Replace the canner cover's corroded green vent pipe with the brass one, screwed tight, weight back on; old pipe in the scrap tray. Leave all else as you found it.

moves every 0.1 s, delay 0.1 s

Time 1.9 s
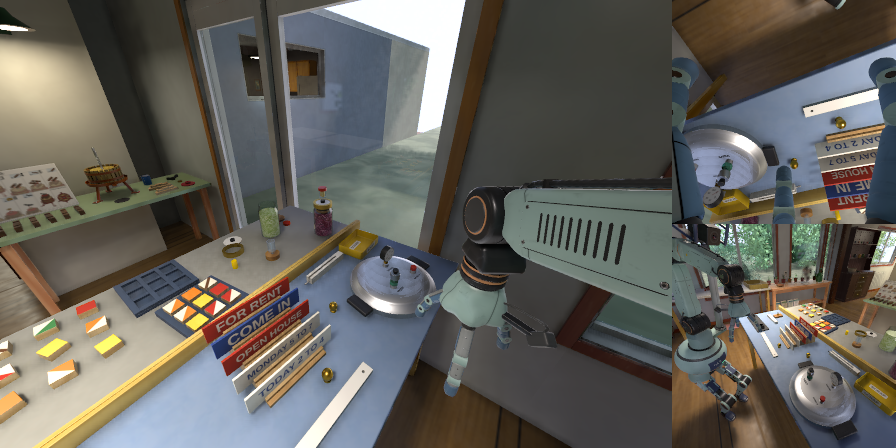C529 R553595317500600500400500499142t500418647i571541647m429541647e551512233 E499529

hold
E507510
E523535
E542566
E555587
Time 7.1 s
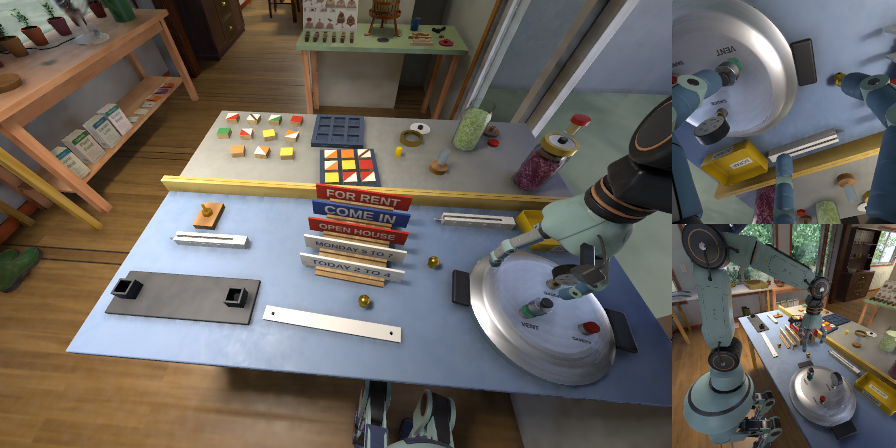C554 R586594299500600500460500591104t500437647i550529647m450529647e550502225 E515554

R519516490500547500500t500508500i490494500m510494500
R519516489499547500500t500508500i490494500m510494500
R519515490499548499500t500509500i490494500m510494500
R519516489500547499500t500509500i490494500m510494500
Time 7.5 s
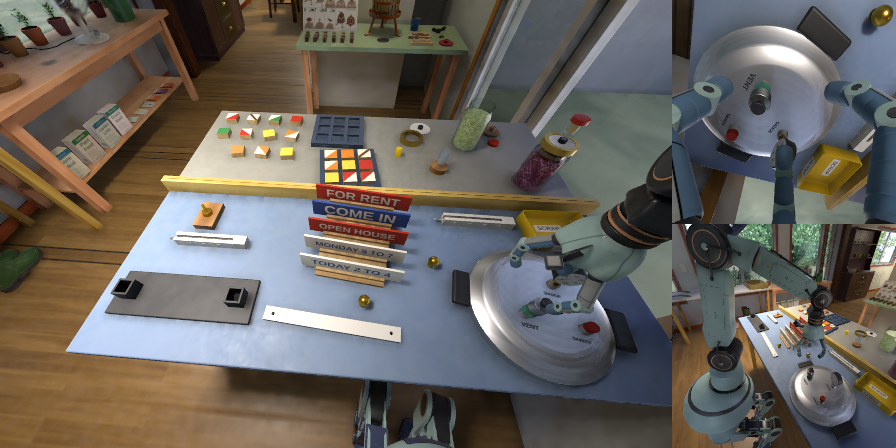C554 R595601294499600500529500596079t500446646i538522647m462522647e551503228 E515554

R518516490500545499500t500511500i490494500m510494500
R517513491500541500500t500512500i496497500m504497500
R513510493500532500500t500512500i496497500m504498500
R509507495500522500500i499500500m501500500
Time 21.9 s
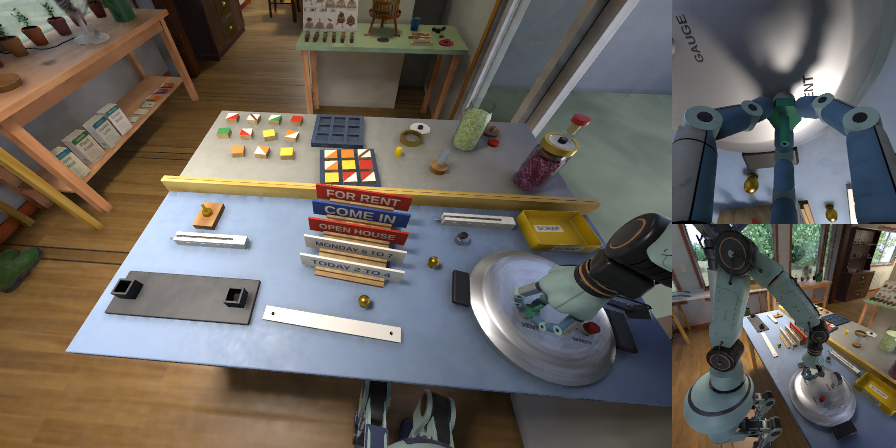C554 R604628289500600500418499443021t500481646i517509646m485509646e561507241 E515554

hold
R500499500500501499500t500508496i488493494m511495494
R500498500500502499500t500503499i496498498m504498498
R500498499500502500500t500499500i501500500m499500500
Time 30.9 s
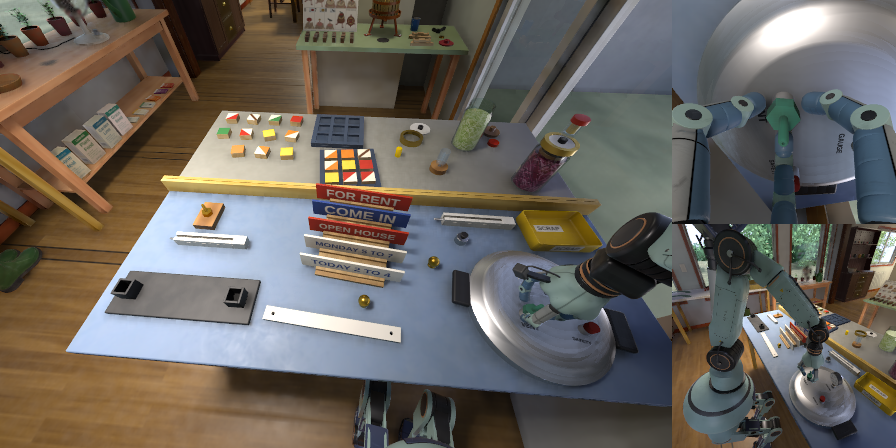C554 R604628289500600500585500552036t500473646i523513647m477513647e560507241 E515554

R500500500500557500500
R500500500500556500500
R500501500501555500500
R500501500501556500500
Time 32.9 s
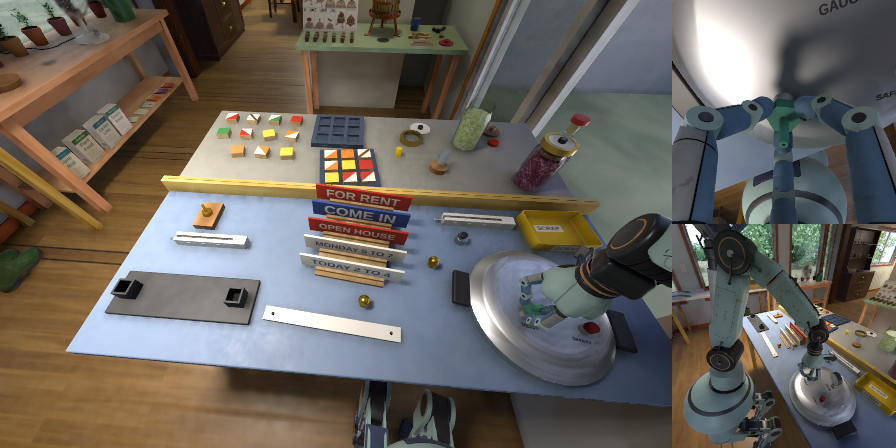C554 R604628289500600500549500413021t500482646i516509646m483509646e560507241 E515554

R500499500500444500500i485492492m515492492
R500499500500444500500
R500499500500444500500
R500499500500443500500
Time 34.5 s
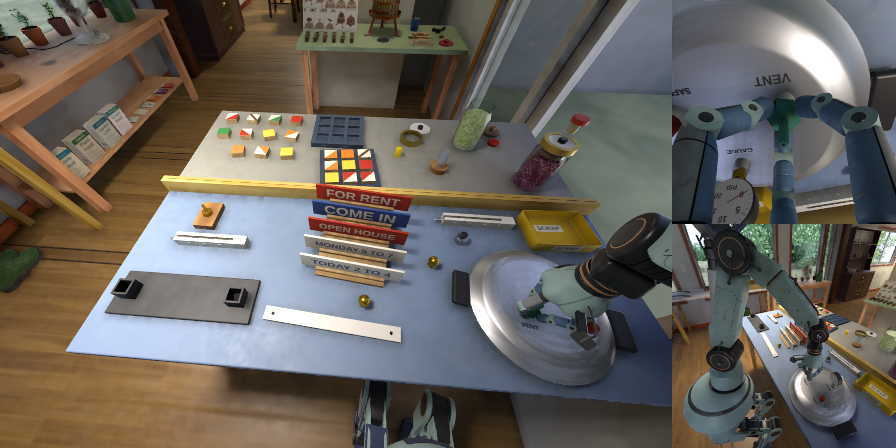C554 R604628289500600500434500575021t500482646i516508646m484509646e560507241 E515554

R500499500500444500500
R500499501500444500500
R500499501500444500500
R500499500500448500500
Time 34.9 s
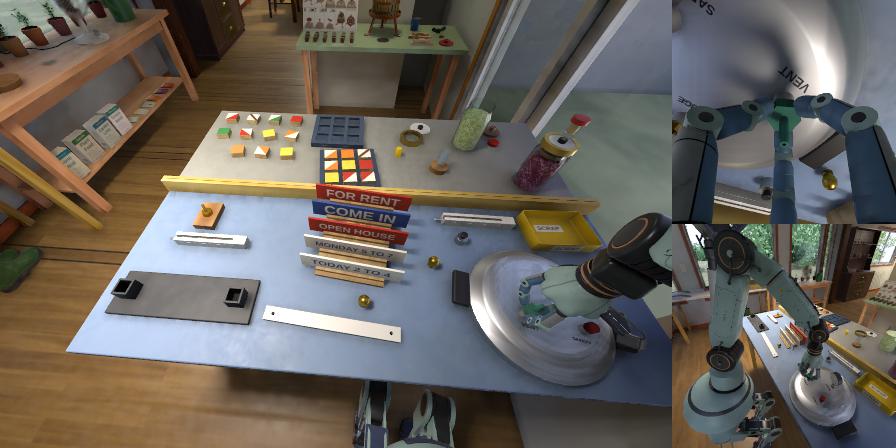C554 R604628289500600500400500502021t500482646i516508646m484509646e560507241 E515554

R500498500500455500500
R499498500500472500500m514491492
hold
hold
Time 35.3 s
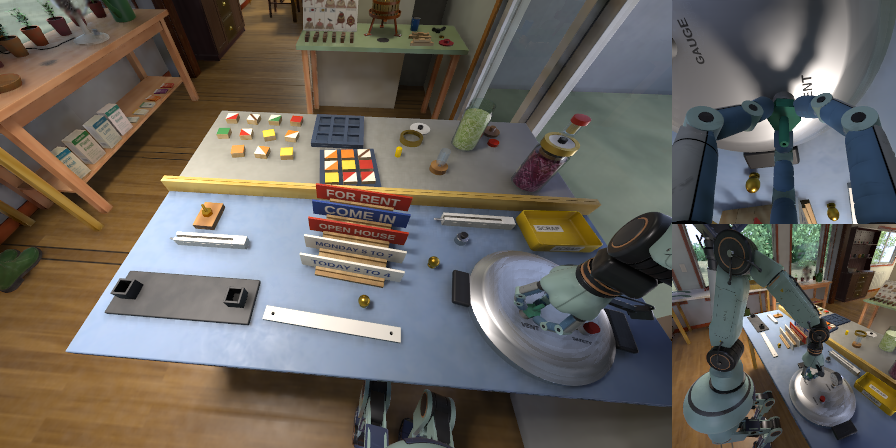C554 R604628289500600499418500443021t500482646i516508646m484509646e560507241 E515554

hold
Rt500506498i493495497m507496497
R500498500501501500500t500501500i499500500m501500500
R500498500500502500500t500498500i502501500m498501500
R500499500500504500500t500496500i503502500m496502500
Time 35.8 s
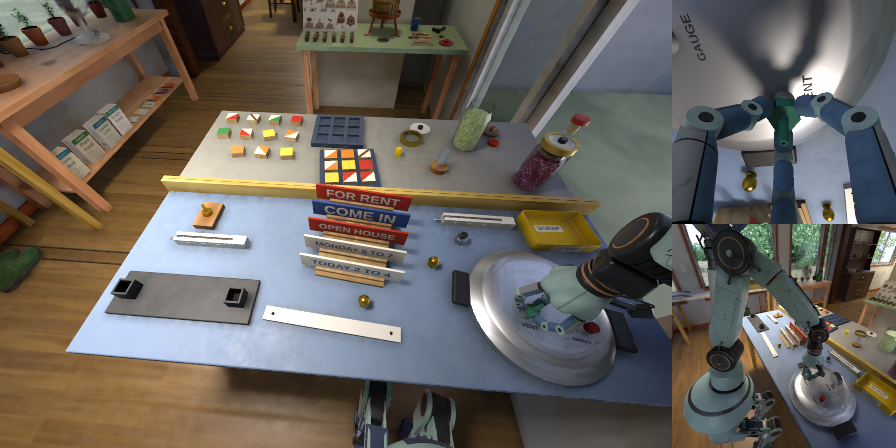C554 R604627289500600500418500443023t500481647i517509647m483509647e560507240 E515554

R500500500500514500500t500494499i505503499m495503499
R500500500500526500500t500494500i505504500m496503500
R500500500500540500500i503503500
R500500500500550500500
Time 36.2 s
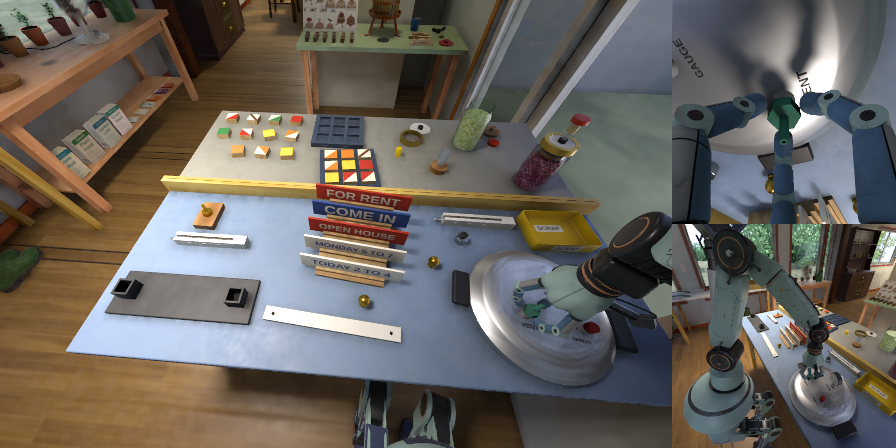C554 R604627289500600500405500468035t500474646i522512646m478512646e560507240 E515554

R500501500500554500500
R500501500500556500500
R500500500500556500500
R499500500500556500500
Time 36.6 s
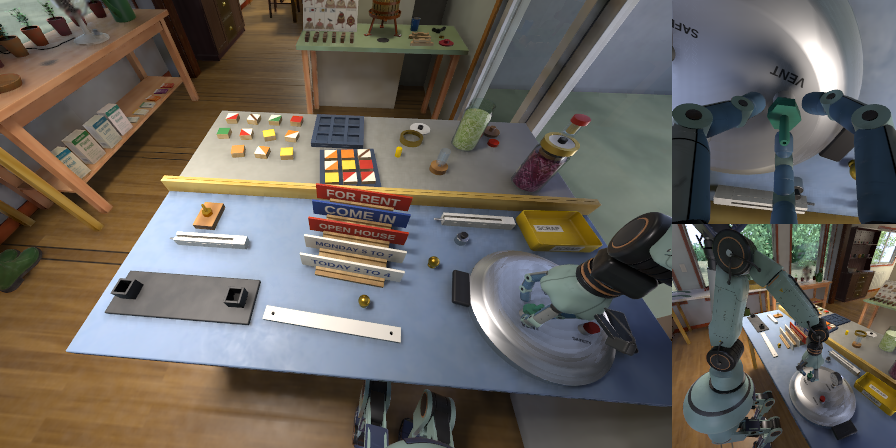C554 R604627289500600500411500546036t500473647i523513646m478513646e560507240 E515554

R499500500500557501500
R500500500500556501500
R501500500500556500500
R500500500500557500500
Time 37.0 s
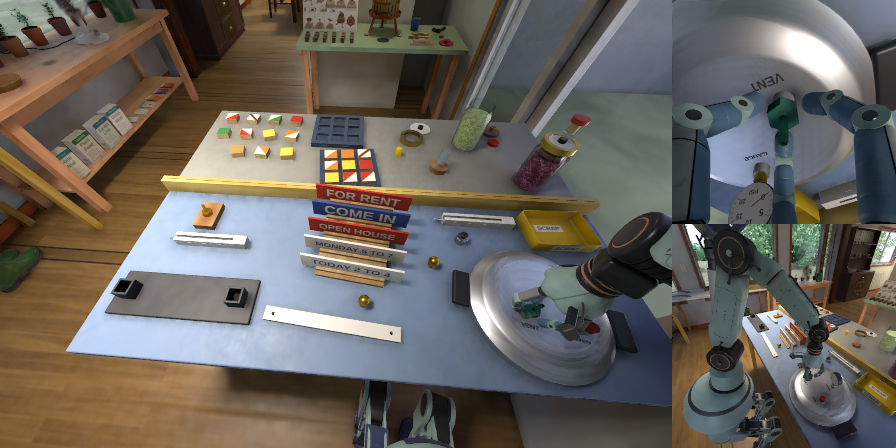C554 R604627289500600500475500597036t500473647i523513646m478513646e560507240 E515554

R500500500500556500500
R500501500500556500500
R500501500500556500500
R500500500500556500500
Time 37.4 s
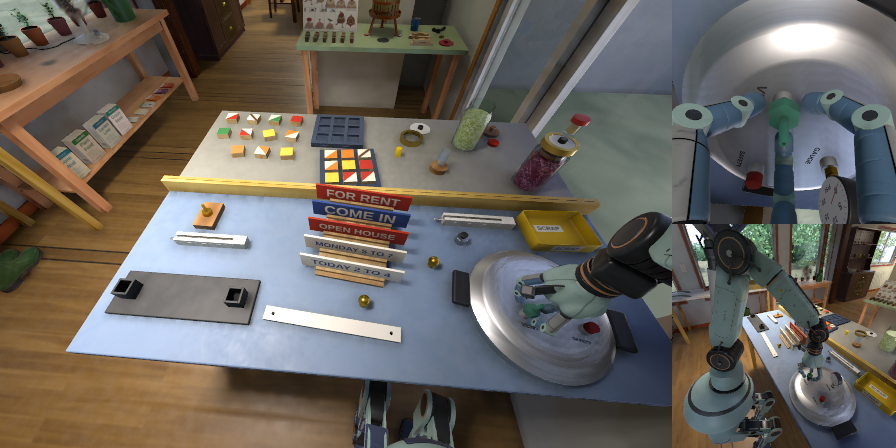C554 R604628289500600500555500584036t500473647i523513646m478513646e560507240 E515554

R500500500500556500500
R500500500500556500500
R500500500500557500500
R500500500501554500500
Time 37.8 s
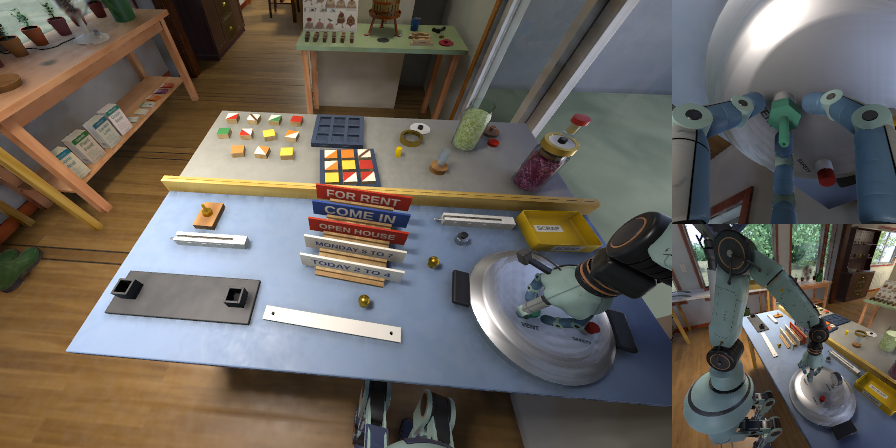C554 R604628289500600499599500515036t500473647i523513646m478513646e560507241 E515554

R500500500501546500500
R500500500500534500500t500506500i496497500m504498500
R500500500500520500500t500503500i499499500m501500500
R500500500500509500500t500506498i493496498m506496498
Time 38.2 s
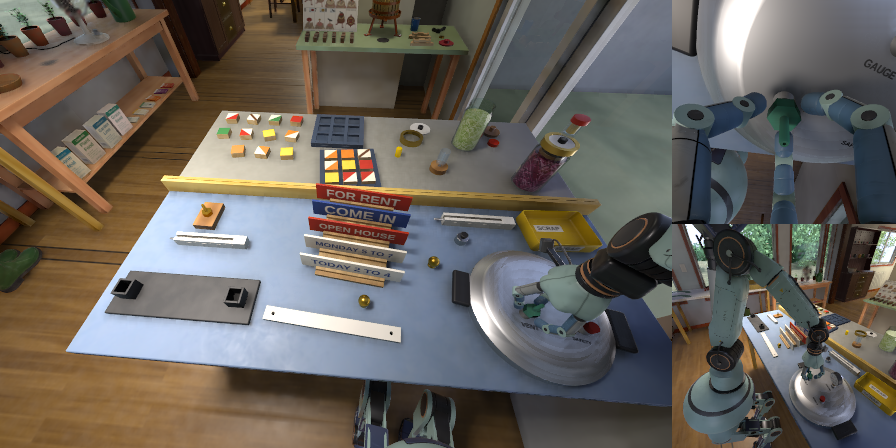C554 R604628289500600500590500456032t500476647i521512646m479512646e560507241 E515554

R500500500500504500500t500505500i496498500m503498500
hold
Ri498499501m502499501
Rt500502499i497498499m503498499
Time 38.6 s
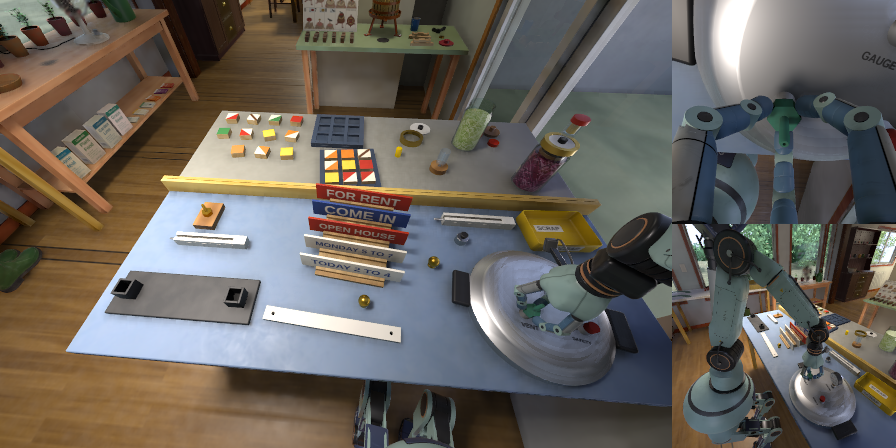C554 R604628289500600500587500451024t500481647i518510646m482510646e560507241 E515554

R500500500500497500500t500506496i490495495m510495495
R500500500500486500500t500511494i485491491m515492491
R500500500500472500500i486492492
R500499500500458500500m514493493
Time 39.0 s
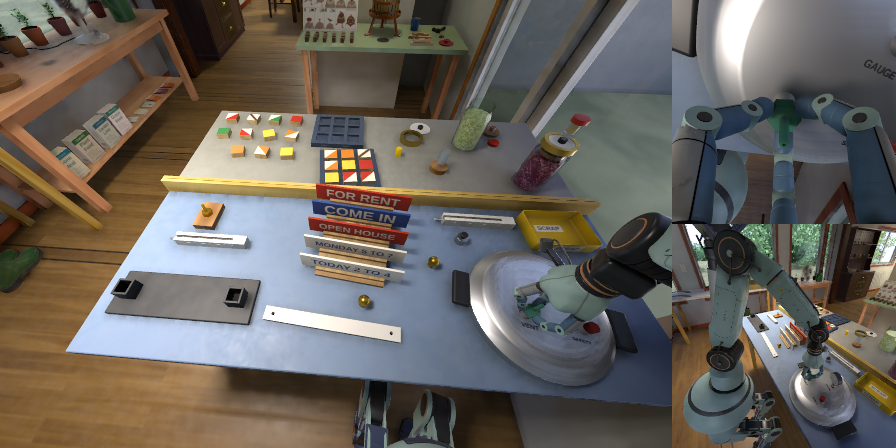C554 R604628289500600500593500464021t500482645i516509645m483509645e560507241 E515554

R500499500500449500500
R500499500500445500500
R500499500500444500500
R500499500500444500500
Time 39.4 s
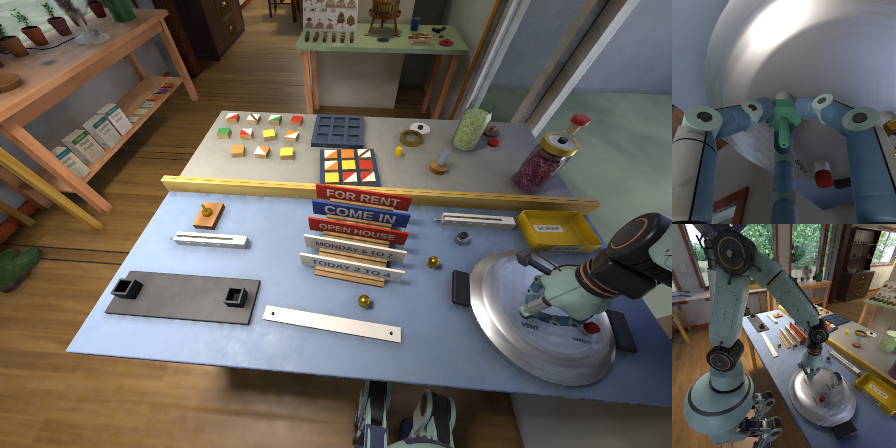C554 R604628289500600500592500538021t500482645i516509645m483509645e560507241 E515554

R500499500500444500500
R500499500500444500500
R500498500500444500500
R500498500500444500500
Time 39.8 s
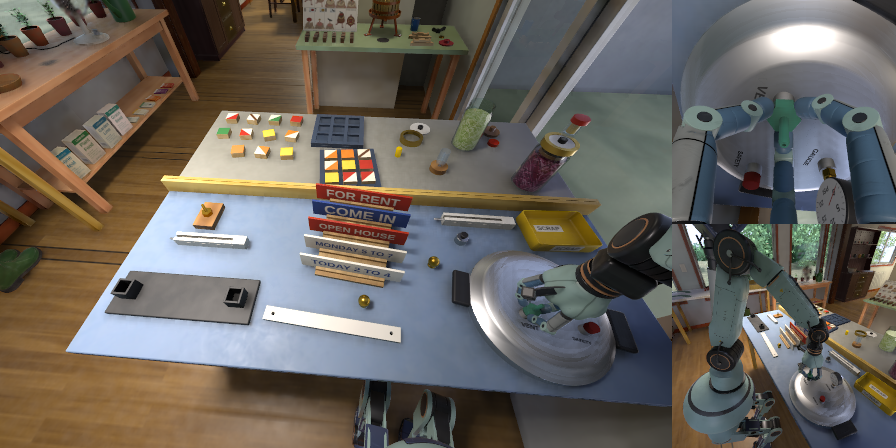C554 R604628289500600500534500594021t500482645i516509645m483509645e560507241 E515554

R500498500500444500500
R500498501500444499500
R500498501500443499500
R500498500500444500500
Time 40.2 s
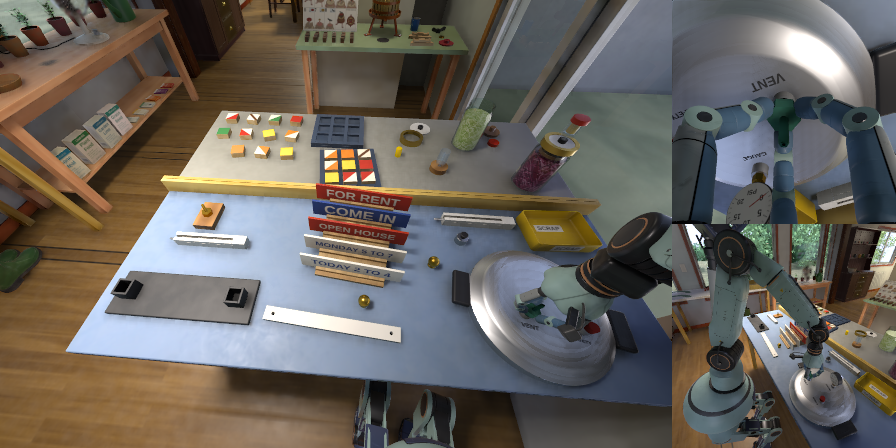C554 R604628289500600500453500588021t500482645i516509645m484509645e560507241 E515554

R500498500500444500500
R500498500500444500500
R500498500500445500500
R500498500500453500500
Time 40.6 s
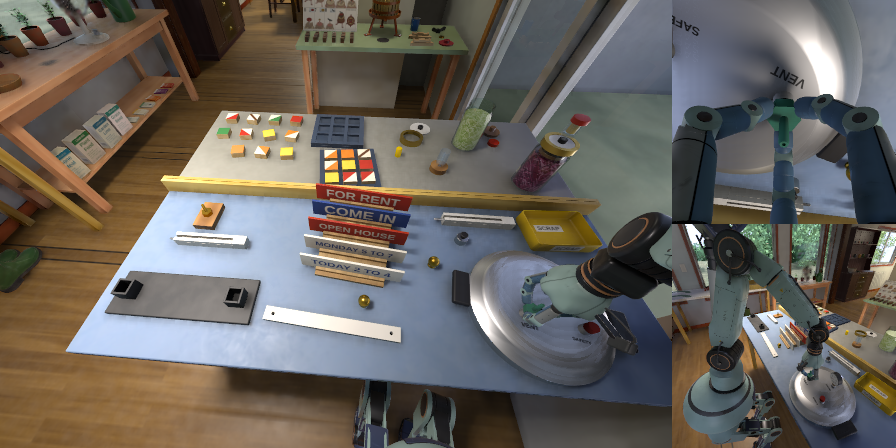C554 R604628289500600500403500525021t500482645i516509645m484509645e560507240 E515554

R500498500500464500500
R500499500500480500500
R500500500
R499500500500499500500
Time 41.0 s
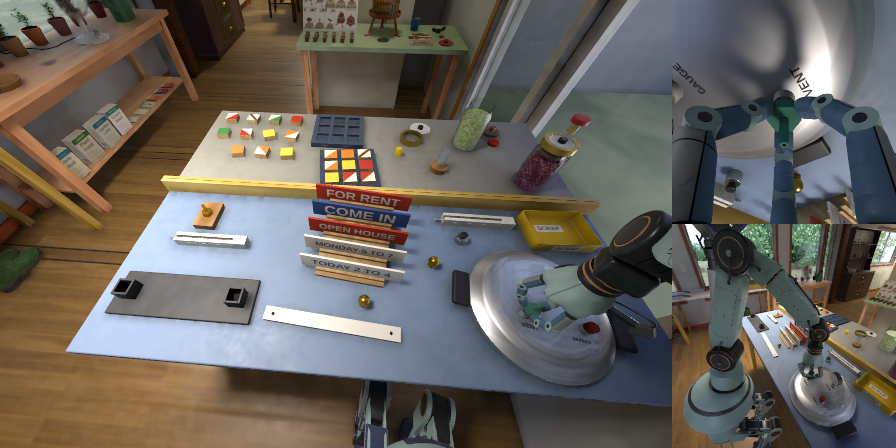C554 R604627289500600500402500481021t500482645i516509645m484509645e560506240 E515554

hold
R500500500
hold
R500495500
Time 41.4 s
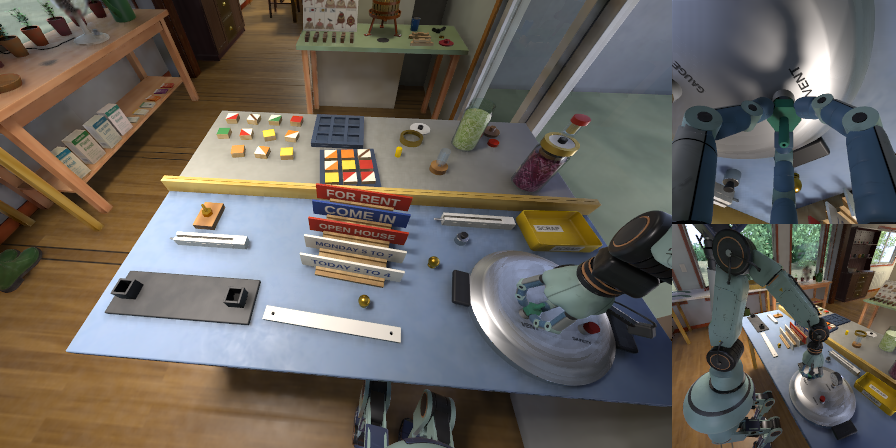C554 R604627289500600500402500481021t500482645i516509645m484509645e560506240 E515554

R500487500
R500482500
R500481500
R500485499
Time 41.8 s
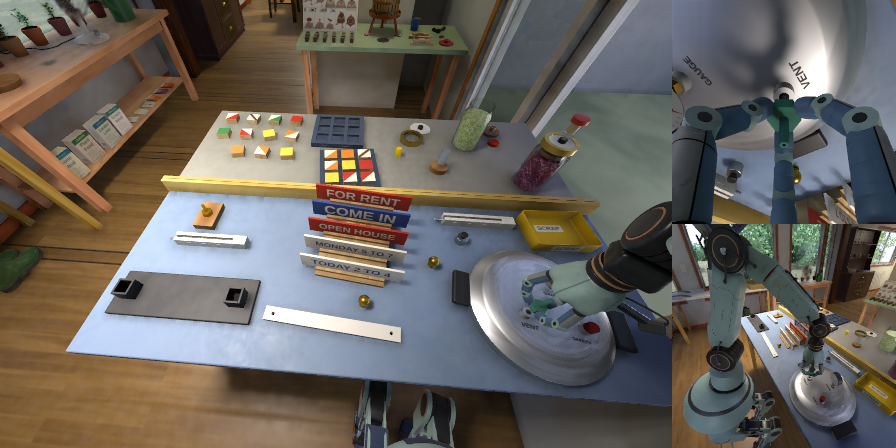C554 R604621289500600500402500481021t500482645i516509645m484509645e558506238 E515554

hold
hold
R500500501
hold
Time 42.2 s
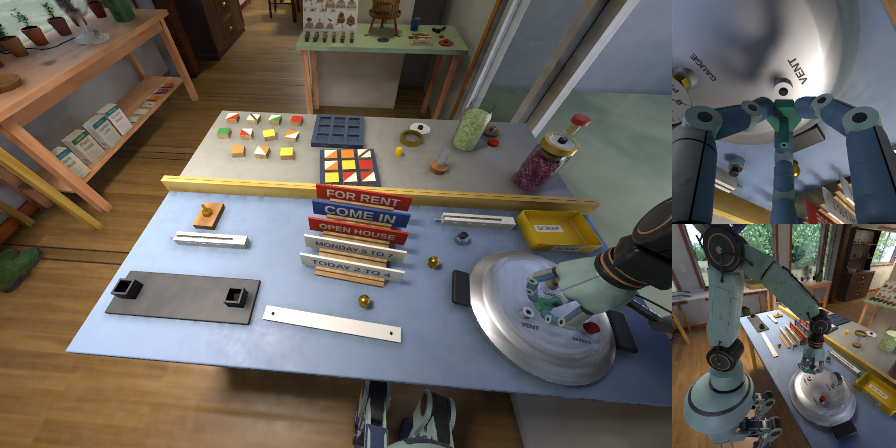C554 R604619289500600500402500481021t500482645i516509645m484509645e557505236 E515554

R500499506
R500499516
R500499528
R500498540
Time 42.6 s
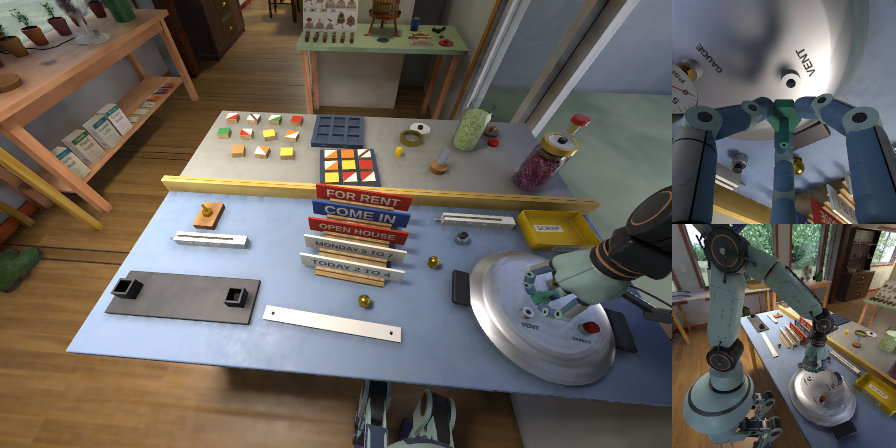C554 R604618293500600500402500481021t500482645i516509645m484509645e558505238 E515554

R501498548
R501498552
R505499551501502500500
R511500549501505500500
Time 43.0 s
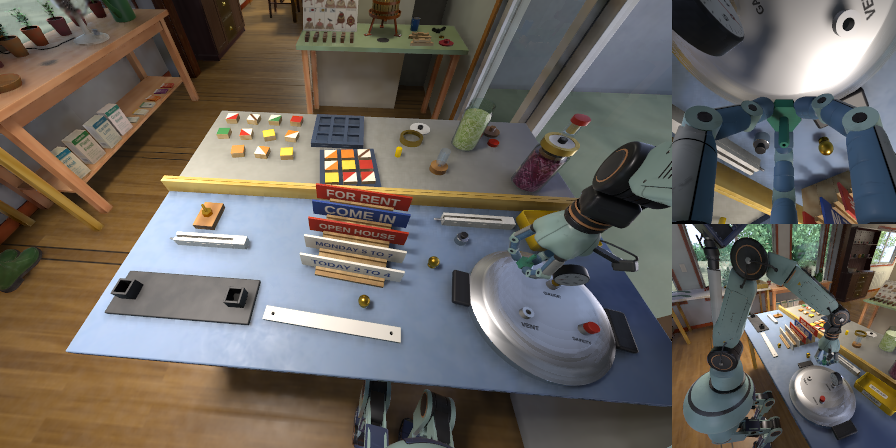C554 R604617314500600499402500481021t500482645i516509645m484509645e564510249 E515554

R520502545501509500500
R529506538501513500500
R536508530501516500500
R539509523501518500500
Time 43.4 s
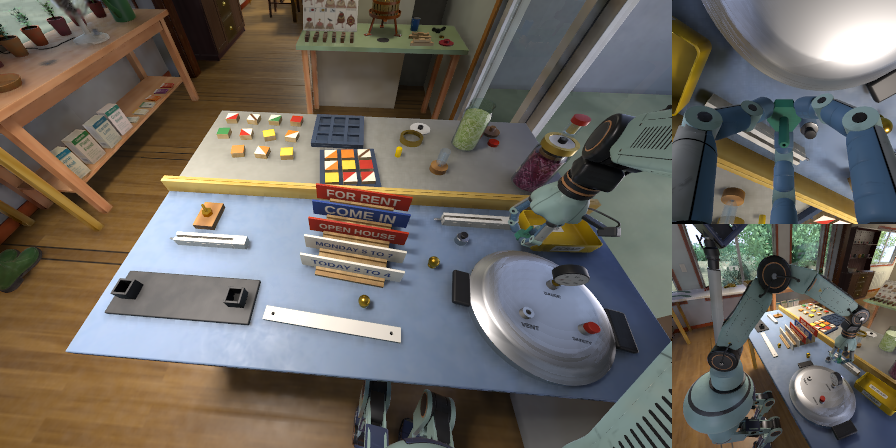C554 R614619332500600499400500496021t500482645i516509645m484509645e571519263 E515554

R539509520501518500500
R538509520500517499500
R539509520500518499500
R539509520501518500500
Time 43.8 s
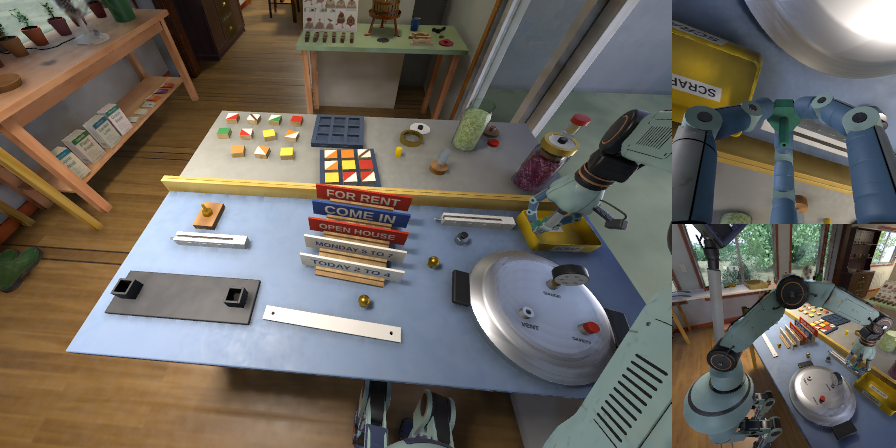C554 R631623341500600499403500523021t500482645i516509645m484509645e582531273 E515554

R538509519501517500500
R536509518500516499500
R531507516500514499500
R523505511501510499500
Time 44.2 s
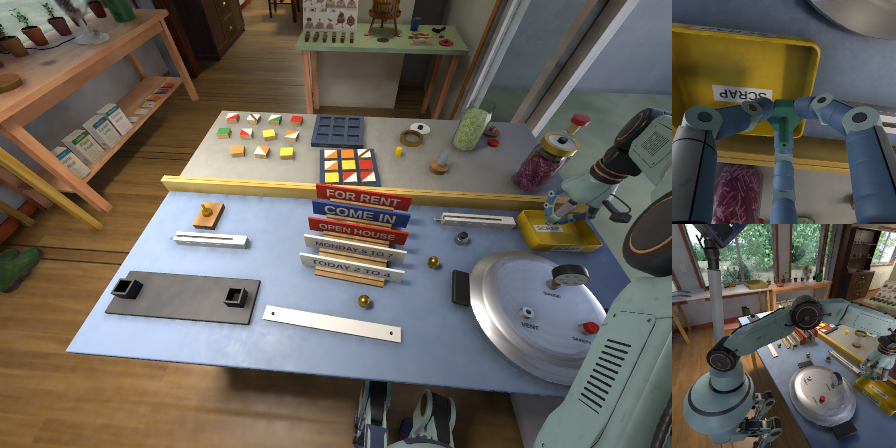C554 R647627349500600499411500546021t500482645i516509645m484509645e593548281 E515554

R513503507501506500500
hold
R501500501
hold
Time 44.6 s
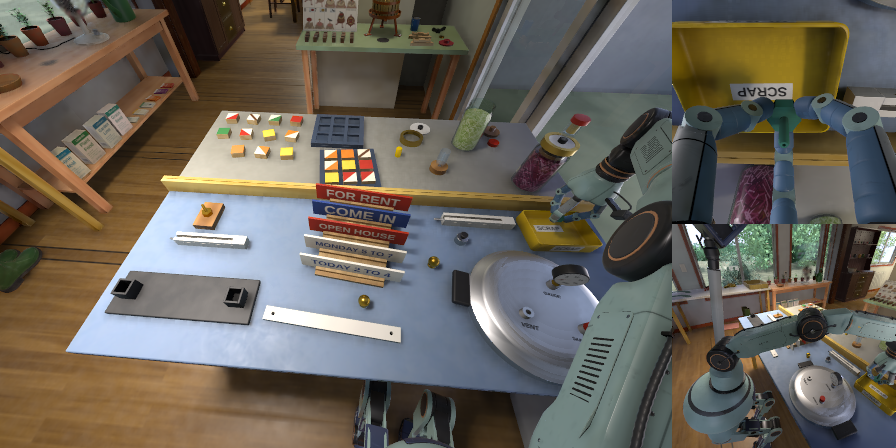C554 R652628351499600500415500553021t500482645i516509645m484509645e598559283 E515554

R500499500500500499500
hold
hold
R502507496
